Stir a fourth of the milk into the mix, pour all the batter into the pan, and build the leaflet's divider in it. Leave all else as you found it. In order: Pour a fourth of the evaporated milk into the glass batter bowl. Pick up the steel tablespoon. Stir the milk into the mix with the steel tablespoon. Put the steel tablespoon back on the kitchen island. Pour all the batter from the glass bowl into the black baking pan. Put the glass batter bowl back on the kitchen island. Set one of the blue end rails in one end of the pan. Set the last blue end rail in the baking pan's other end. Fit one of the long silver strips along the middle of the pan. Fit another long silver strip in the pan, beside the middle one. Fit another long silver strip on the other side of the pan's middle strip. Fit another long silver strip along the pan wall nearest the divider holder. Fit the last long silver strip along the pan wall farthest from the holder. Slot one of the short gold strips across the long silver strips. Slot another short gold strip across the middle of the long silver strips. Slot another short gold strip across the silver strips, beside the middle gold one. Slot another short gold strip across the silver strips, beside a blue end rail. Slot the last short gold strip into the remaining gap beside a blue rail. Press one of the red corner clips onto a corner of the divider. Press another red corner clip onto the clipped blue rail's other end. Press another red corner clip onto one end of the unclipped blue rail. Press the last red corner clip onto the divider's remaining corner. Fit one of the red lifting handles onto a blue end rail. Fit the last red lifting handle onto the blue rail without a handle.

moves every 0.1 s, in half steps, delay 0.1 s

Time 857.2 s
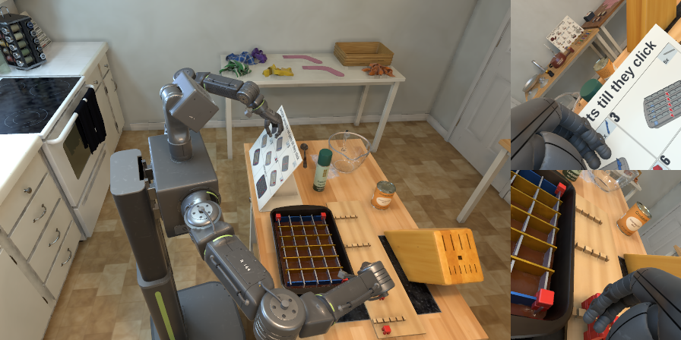C540 R586719381500600498547501588023t512522605i520557605m505557605r492533554l482533549e512659327 L523677524506600499401507513009t513471604i520450606m505450605r492467555l482467550e433642566

R524500460499546502500
R524498460499548502500
R524498460500548500500r500500501
R522498460499548502500
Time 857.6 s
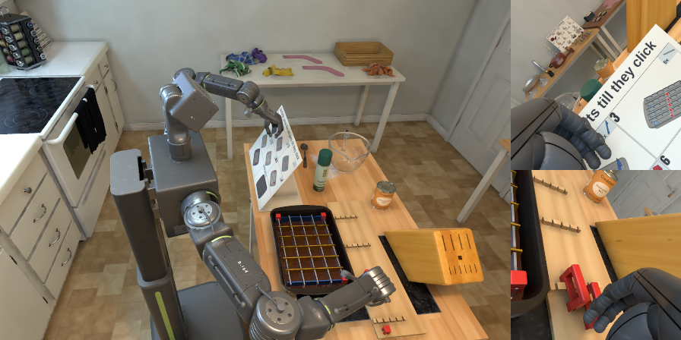C540 R590719374498600498570502572023t512522605i520557605m505557605r492534555l482533550e511660326 L523677524506600499401507513009t513471604i520450606m505450605r492467555l482467550e433642566

R522498460499546502500
R523498458497546501500
R524498460498548499500
R524498460498548499500
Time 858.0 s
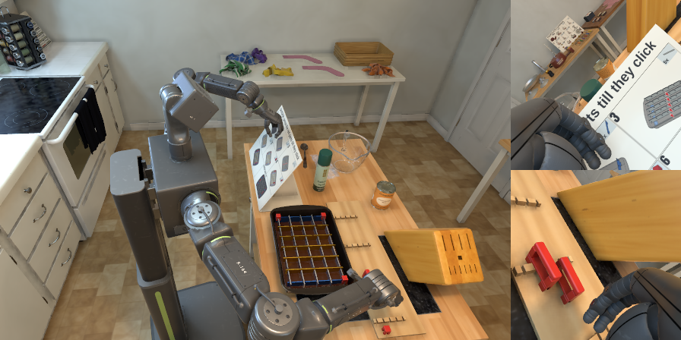C540 R595719367496600499587504549023t512522605i520557605m505557605r492533556l482533550e510660326 L523677524506600499401507513009t513471604i520450606m505450605r492467555l482467550e433642566

R524502460499548502500
R522512460499546502500
R522526461499544502500e518494513 Le500500500
R516550470500534500500
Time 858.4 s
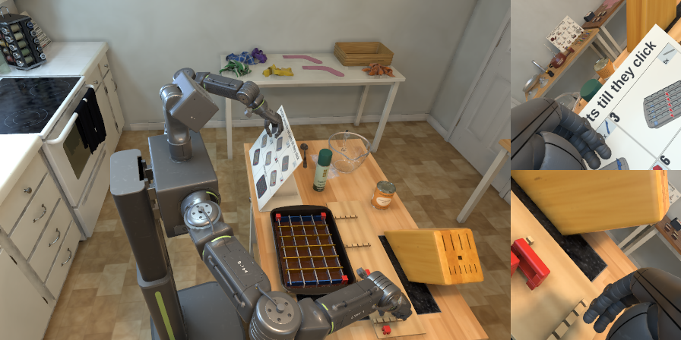C540 R599720360495600499597505523023t512522605i520557605m505557605r492533556l482533550e511660326 L523677524506600499401507513009t513471604i520450606m505450605r492467555l482467550e433642566

R511564481500522500500
R502554490498512499500
hold
hold
